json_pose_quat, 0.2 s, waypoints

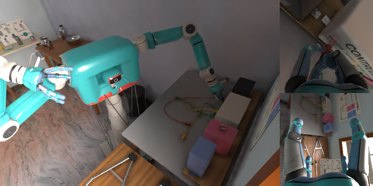R 338 -261 501, 38 76 -53, 92 -37 12, 126, tips 0 -73 123, 72 0 123, 0 72 123, -72 0 123. L 529 557 57, 59 16 -79, 76 21 62, 0, tips 0 -16 97, 12 0 120, 0 15 75, -10 0 119. Base. Camera 884 -272 834, -65 38 -65, 57 81 -10
{"right": {"position": [0.338, -0.261, 0.501], "rotation": [0.226, -0.708, -0.512, -0.430], "gripper": 0.126, "thumb": [0.000, -0.073, 0.123], "index": [0.072, 0.000, 0.123], "middle": [0.000, 0.072, 0.123], "ring": [-0.072, 0.000, 0.123]}, "left": {"position": [0.529, 0.557, 0.057], "rotation": [0.197, 0.573, 0.752, 0.259], "gripper": 0.000, "thumb": [0.000, -0.016, 0.097], "index": [0.012, 0.000, 0.120], "middle": [0.000, 0.015, 0.075], "ring": [-0.010, 0.000, 0.119]}, "base": [0.000, 0.000, 0.000]}

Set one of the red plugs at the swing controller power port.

{"right": {"position": [0.339, -0.260, 0.501], "rotation": [0.226, -0.708, -0.512, -0.429]}, "left": {"position": [0.532, 0.558, 0.056], "rotation": [0.198, 0.572, 0.752, 0.261], "thumb": [0.000, -0.024, 0.085], "index": [0.021, 0.000, 0.119], "middle": [0.000, 0.017, 0.079], "ring": [-0.019, 0.000, 0.118]}}
